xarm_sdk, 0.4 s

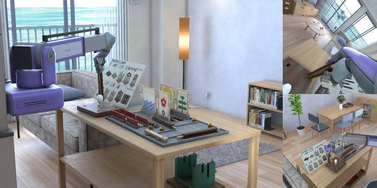R 633 528 1011, 10 3 -99, -6 100 3, 18, tips 15 30 122, 24 63 123, 6 63 123, -8 29 68, -17 31 61. Base. Camera -514 -1709 1399, 53 82 -21, 84 -54 -1
arm.set_servo_cartesian([632.5, 528.2, 1011.3, 178.3, 6.1, -177.0])
arm.set_gripper_position(165)
arm.move_thumb(14.6, 30.1, 121.9)
arm.move_index(23.5, 62.8, 122.9)
arm.move_middle(6.3, 63.4, 122.9)
arm.move_ring(-7.9, 29.2, 68.4)
arm.move_little(-17.4, 30.5, 60.7)
base.move(0.0, 0.0, 0.0)

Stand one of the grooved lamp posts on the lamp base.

arm.set_servo_cartesian([638.6, 526.2, 1002.8, 177.4, 4.6, -177.6])
arm.set_gripper_position(32)
arm.move_thumb(15.2, 36.1, 120.1)
arm.move_index(22.8, 60.0, 122.0)
arm.move_middle(6.2, 60.4, 121.7)
arm.move_ring(-8.1, 29.2, 67.3)
arm.move_little(-16.9, 30.6, 61.1)
base.move(0.1, -0.1, 0.0)
